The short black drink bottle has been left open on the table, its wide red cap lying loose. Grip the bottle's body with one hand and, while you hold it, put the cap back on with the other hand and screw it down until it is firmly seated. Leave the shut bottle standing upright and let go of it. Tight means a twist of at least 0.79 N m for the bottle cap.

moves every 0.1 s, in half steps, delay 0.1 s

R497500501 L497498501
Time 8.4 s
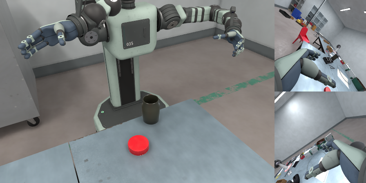C536 R437548366501512401401510501080t513490603i518589604m503590605r489590602e448508463 L576581437416501445446482582081t513510603i518411604m503411605r489410602e600584554

Lt500501500i500498500
Lt500507497i500492496m500495498r500498499
Lt500514493i500486492m500490494r500492496
Lt499517489i500481487m500483488r500488493
Lt500514489i500485490m500487491r500483488
Lt500508492i500491492m500491493
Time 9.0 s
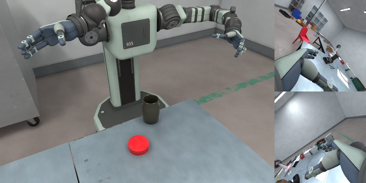C536 R437549366501512401400510501080t513490603i518589604m503590605r489590602e448508463 L576581437416501445446482582081t512526595i518396596m503397597r489400597e600584554

Li500496495m500494495r500492493
Lm500496497
hold
Rt500499500i500502500
Rt500493497i500508496m500505498r500502499
Rt500486492i500514492m500512493r500508496
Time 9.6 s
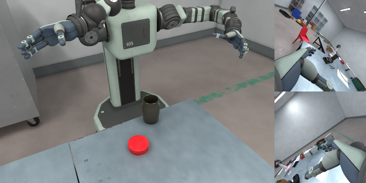C536 R437549366501512401400510501080t512489603i518589604m503590605r489590602e448508463 L576581437416501445446482582081t513531589i518390589m503389591r489389588e600584554

Rt499483489i500519487m500516489r500512493
Rt500486489i500515490m500515489r500517488
Ri500509491m500510492
Rt501496496r500509493
hold
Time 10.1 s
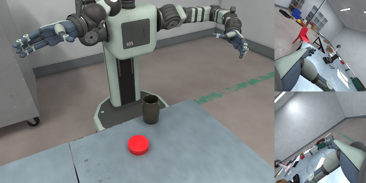C536 R437549366501512401400510501080t512470591i518608592m503609593r489607591e448508463 L576581437416501445446482582081t513531589i518390589m503389591r489389588e600584554

Rt500500499i500499501m500500501r500499500 Li500501501m500501501
R503504499501496503500t500504503i500495504m500496503r500494504 L496504500t500497503i500504503m500504503r500504503
R512514497503490508500t500507506i500491507m500492506r500491507 L489512499499500497500t500493506i500507506m500508506r500507506
R523526493504482515500t500510508i500490507m500490507r500490507 L484520497500500496500t500490508i500510508m500510508r500510508
R532534489506476521500t500509507i500495504m500495504r500496503 L480528495501502494500t500491507i500507506m500505504r500505504
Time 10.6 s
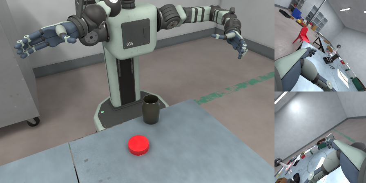C536 R438550366504513401400507497080t513472592i518605594m503606594r489605592e448508463 L575583436416501445446483582081t512528592i518393592m503393594r489393591e600584554

R537540489508474524500t500506504i500496503m500495504r500497502 L477534493501502494500i500505503m500505503r500505503
R538540490507472526500t500499500i500498501m500499500 L476534495500500496500t500499501m500502501r500503502
R537538492507472526500t500507502i500491504m500494502 L476534495500500496500t500496501i500508503m500506502
R537540492508472524500t500497498i500499501m500499501r500499501 L476534495501502494500t500504497i500501501m500501501
R537540492507472523500t499500500 L476534495501502494500t500501499
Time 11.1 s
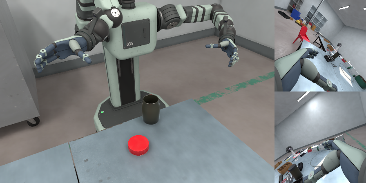C536 R449560363523523405404487474080t513481599i518596600m503598599r489599597e452510458 L570591435416506446446485583081t513519599i518403599m503402600r489401597e601582552

R537540493508472524500t500506503i500498501m500499501 L476534495501500494500t500494502i500501500m500501500
R538540496508472524500t501500500i500501499m500500499 L476534495501500494500t500482506i500508502m500505501
R537540498507472523500t500499499m500500499 L475532497501502494500t501500500i500499500m500500501
R534540499507472526500 L473534496500502496500t500506498m500498500
R533540501507472526500m500501500 L473534496500500496500m500497499
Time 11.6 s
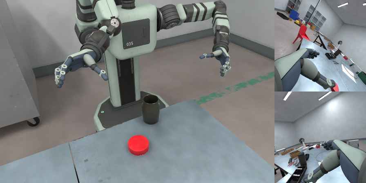C536 R459570362538534414417471452080t513483600i518596600m503597600r489599597e453512453 L565600433416510447446487583081t512510602i518408601m503405601r489401597e603578547

R533538505508472524500t500499500 L472532498501500494500
R534540508508472524500 L474532499501502494500
R534538508508472524500 L474532499501502494500
R531540509508472524500 L474534499500500496500
R531540510507472523500 L471534499500500496500
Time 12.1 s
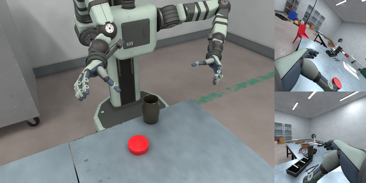C536 R470583363549552430443458429080t513481599i518597599m503599600r489599597e448513448 L557610432416515448446490584081t512519599i518403600m503402600r489401597e605574539

R531540515508472524500 L470532501501500494500
R532540516507472526500 L472530502501502494500
R532540518507470526500 L472530502500502496500
R530542517507470526500 L472532502500500496500
R527544518508472524500 L470532501501500494500
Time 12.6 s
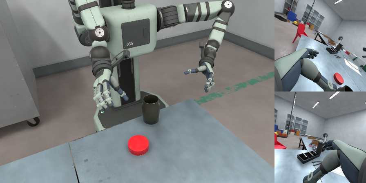C536 R479594367551568447473454415080t513481599i518597599m503599600r489599597e440515443 L550619432416520449447492584081t512519599i518403600m503402600r489401597e606574529

R525546517508472524500 L470530503501502494500
R523546518507472526500 L471530506500502496500
R520548519507472526500 L471530506500500496500
R517548519507472526500 L469528505501500494500
R515550519508472524500 L468526507501502494500
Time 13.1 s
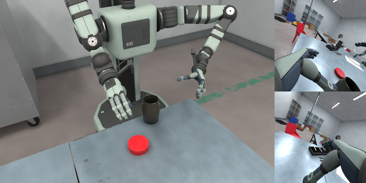C536 R485607372545582465506458409080t513481599i518597599m503599600r489599597e437518437 L543628433417524449447494584081t512519599i518403600m503402600r489401597e606578519

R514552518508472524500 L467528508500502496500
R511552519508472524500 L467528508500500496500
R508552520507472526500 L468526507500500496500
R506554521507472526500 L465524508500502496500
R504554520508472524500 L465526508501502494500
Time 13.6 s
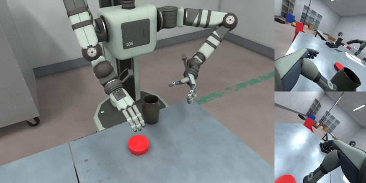C536 R489620377534592481535469412080t513481599i518597599m503599600r489599597e439523431 L535635434418528450447496585081t512519599i518403600m503402600r489401597e604585510

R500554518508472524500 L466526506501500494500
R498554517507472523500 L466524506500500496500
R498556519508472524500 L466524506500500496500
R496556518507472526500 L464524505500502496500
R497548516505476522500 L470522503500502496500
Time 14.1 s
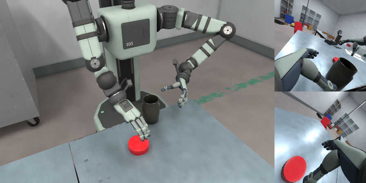C536 R489636382513599495564488424080t513481599i518597599m503599600r489599597e445530426 L526643436419532451448498585081t512519599i518403600m503402600r489401597e601594503

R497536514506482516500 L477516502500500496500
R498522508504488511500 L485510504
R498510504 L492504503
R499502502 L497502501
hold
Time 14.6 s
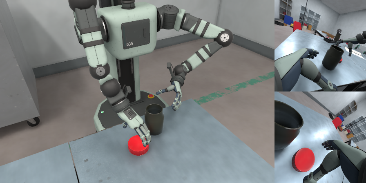C536 R488645385500600500576500435080t513481599i518597599m503599600r489599597e450534423 L520647437420534452448500586081t512519599i518403600m503402600r489401597e598600499

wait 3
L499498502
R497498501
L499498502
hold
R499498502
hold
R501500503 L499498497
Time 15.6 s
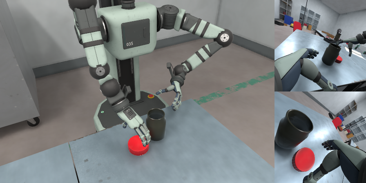C536 R487645385500600500576500435080t513481599i518597599m503599600r489599597e450534423 L520647437420534452448500586081t512519599i518403600m503402600r489401597e598600499

R505510504500502500500 L504498478500498500500
R505522507500504500500 L510496452500496500500
R507532508500506500500 L515496427500494500500
R507536508500506500500 L514498411500492500500
R506534505500506500500 L496504407500490500500
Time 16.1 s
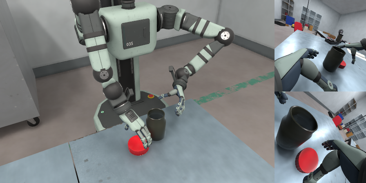C536 R489650387500600500573500432080t513481599i518597599m503599600r489599597e453537422 L523646425421534449446500584081t512519599i518403600m503402600r489401597e597597494

R503530504500506500500 L476512413498490499500
R501528503 L452522430501492498500
R501524503498504499500 L441524447501494498500e448536451
R501520503 L446522460e452534461
R499516502 L459518471
